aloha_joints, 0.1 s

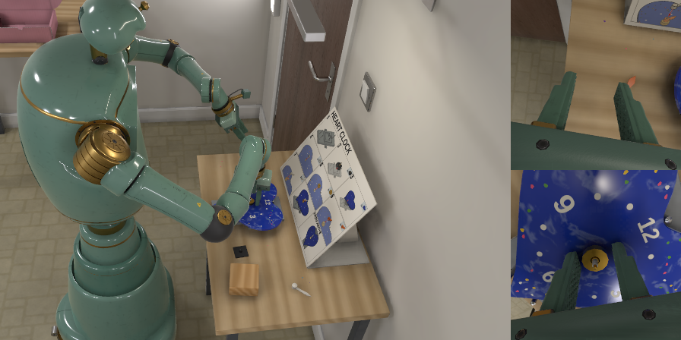R joints 60 20 -72 92 95 -116 -149, 450 -73 56, 0 0 -100, 96 -29 0, 33. L joints 52 45 -67 125 61 -100 -85, 464 166 120, 54 -6 -84, -12 -99 0, 40. Torso joints 368. Base. Camera 185 -1157 1252, 17 70 -69, 98 -17 7
[0.905, 0.785, -1.173, 2.173, 1.071, -1.752, -1.489, 0.36, 1.039, 0.354, -1.254, 1.610, 1.658, -2.024, -2.605, 0.30, 0.368, 0.000, 0.000, 0.000]

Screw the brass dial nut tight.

[0.905, 0.785, -1.173, 2.173, 1.071, -1.752, -1.489, 0.36, 1.040, 0.357, -1.254, 1.612, 1.660, -2.025, -2.604, 0.16, 0.368, 0.000, 0.000, 0.000]
